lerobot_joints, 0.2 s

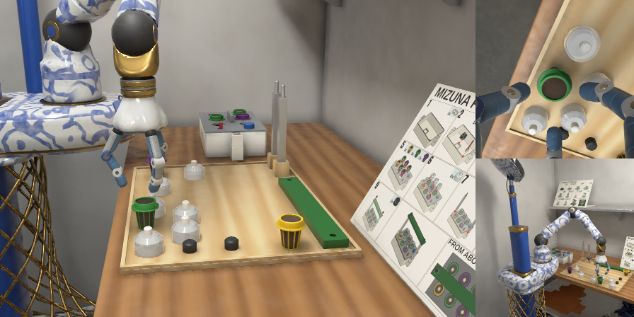R joints 34 48 -46 103 46 48 -100, 241 -433 104, 1 -1 -100, 100 -5 1, 58, tips 0 -37 146, 32 19 147, -33 18 147. Torso joints 585. Base. Camera 278 -1319 394, 14 95 -28, 99 -15 0
{"j1.pos": 33.9, "j2.pos": 48.3, "j3.pos": -45.9, "j4.pos": 103.4, "j5.pos": 46.4, "j6.pos": 48.5, "j7.pos": -99.8, "grip.pos": 41, "thumb_x.pos": 0.0, "thumb_y.pos": -37.1, "thumb_z.pos": 146.4, "index_x.pos": 32.0, "index_y.pos": 19.0, "index_z.pos": 146.8, "middle_x.pos": -32.7, "middle_y.pos": 18.2, "middle_z.pos": 147.0, "t1.pos": 584.8, "forward.pos": 0.0, "left.pos": 0.0, "turn_left.pos": 0.0}

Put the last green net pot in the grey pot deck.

{"j1.pos": 34.1, "j2.pos": 50.4, "j3.pos": -45.0, "j4.pos": 104.1, "j5.pos": 49.2, "j6.pos": 46.2, "j7.pos": -101.7, "grip.pos": 41, "thumb_x.pos": 0.0, "thumb_y.pos": -36.9, "thumb_z.pos": 146.3, "index_x.pos": 31.3, "index_y.pos": 18.4, "index_z.pos": 146.8, "middle_x.pos": -32.8, "middle_y.pos": 18.2, "middle_z.pos": 147.0, "t1.pos": 585.1, "forward.pos": 0.0, "left.pos": 0.0, "turn_left.pos": 0.0}
